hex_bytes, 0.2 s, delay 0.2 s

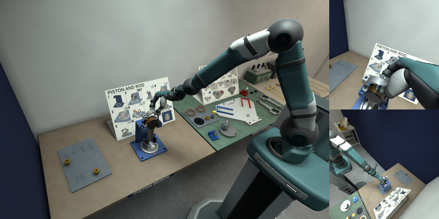R 7 579 735, -38 90 -23, -52 0 85, 17, tips 16 31 124, 21 63 125, 4 63 125. Base. Camera 856, 6 61 79, 99 -10 0

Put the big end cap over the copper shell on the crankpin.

7F48008157F97F77EFF9D800800800800800800800800800800800800
